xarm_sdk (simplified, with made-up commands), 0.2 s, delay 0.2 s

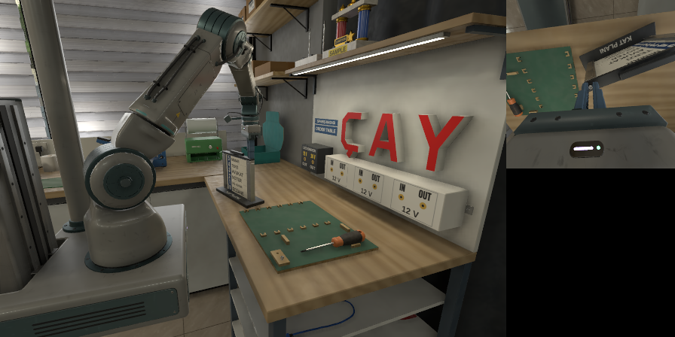R 433 409 1090, 0 0 -100, -3 100 0, 8. Base. Camera 193 -512 1285, 25 93 -25, 96 -26 -2
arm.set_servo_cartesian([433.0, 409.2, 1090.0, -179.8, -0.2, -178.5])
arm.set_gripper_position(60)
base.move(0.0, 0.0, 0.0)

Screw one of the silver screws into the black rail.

arm.set_servo_cartesian([431.1, 409.6, 1089.9, -179.5, 0.1, -231.8])
arm.set_gripper_position(0)
